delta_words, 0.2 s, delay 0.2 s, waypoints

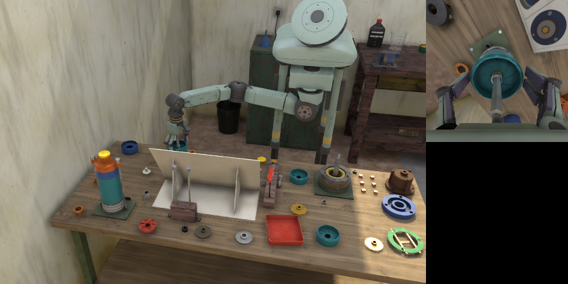R -179 1017 1580, 0 100 0, -66 0 -75, 103. Base. Camera 1142, 0 53 85, 100 0 0

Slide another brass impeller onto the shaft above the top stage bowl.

R up 28 tipaway 0 B500500500
